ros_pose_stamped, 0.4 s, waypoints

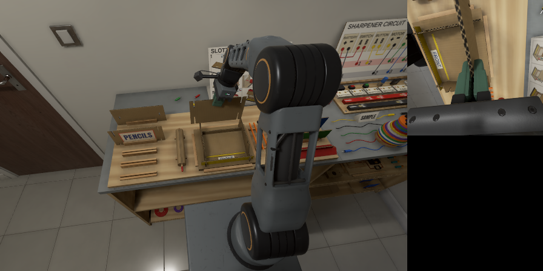R 524 29 231, 1 26 -97, 100 -1 1, 3. Base. Head -8 55. Camera 11 156 753, 57 -8 -82, -14 -99 0
pose: {position: {x: 0.5238, y: 0.0292, z: 0.2313}, orientation: {x: -0.704, y: -0.698, z: -0.097, w: 0.089}}
gripper: {position: 0.0030}
base: {forward: 0.0000, left: 0.0000, turn_left: 0.000}
head: {pan: -0.141, tilt: 0.959}

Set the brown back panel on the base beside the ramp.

pose: {position: {x: 0.5198, y: 0.0061, z: 0.2231}, orientation: {x: -0.704, y: -0.699, z: -0.094, w: 0.089}}
gripper: {position: 0.0000}
base: {forward: 0.0002, left: 0.0000, turn_left: 0.000}
head: {pan: -0.142, tilt: 0.959}
